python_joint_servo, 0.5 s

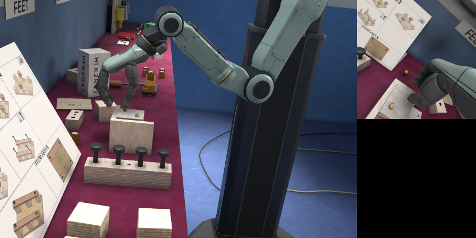R joints 73 17 110 -10 -92 13, 227 -553 126, 0 1 -100, -1 -100 -1, 26, tips 20 34 149, 27 79 150, 5 79 149, -16 80 146. Torso joints 645. Base. Camera 1261 -464 478, -93 8 -35, 4 99 11
arm.servo_j([1.281, 0.295, 1.922, -0.178, -1.599, 0.235])
arm.gripper.move(0.026)
arm.move_thumb(0.020, 0.034, 0.149)
arm.move_index(0.027, 0.079, 0.150)
arm.move_middle(0.005, 0.079, 0.149)
arm.move_ring(-0.016, 0.080, 0.146)
torso.move(0.645)
base.move(0.000, 0.000, 0.000)

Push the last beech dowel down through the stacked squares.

arm.servo_j([1.280, 0.321, 1.956, -0.181, -1.652, 0.225])
arm.move_thumb(0.019, 0.034, 0.148)
arm.move_index(0.027, 0.078, 0.150)
arm.move_middle(0.005, 0.079, 0.150)
